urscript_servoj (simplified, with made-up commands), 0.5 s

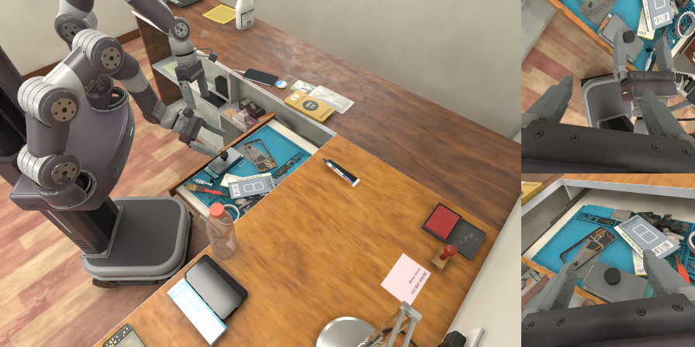R joints -56 31 32 105 75 -57 166, 436 52 114, 86 -17 -48, -19 -98 0, 93. L joints 7 3 10 126 30 38 133, 375 161 214, 16 -29 -94, -30 -93 23, 94. Torso joints 545. Camera 567 -681 889, 2 61 -79, 100 -2 1
right: servoj([-0.9846, 0.5343, 0.5528, 1.8244, 1.3089, -0.9909, 2.8891])
right: rq_move(3)
left: servoj([0.1278, 0.0467, 0.1698, 2.1993, 0.5219, 0.6639, 2.3258])
left: rq_move(0)
set_torso([0.545])

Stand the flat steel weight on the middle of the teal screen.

right: servoj([-0.9931, 0.4430, 0.5139, 1.8804, 1.3669, -0.9772, 2.7983])
right: rq_move(0)
left: servoj([0.1277, 0.0459, 0.1697, 2.1997, 0.5211, 0.6637, 2.3269])
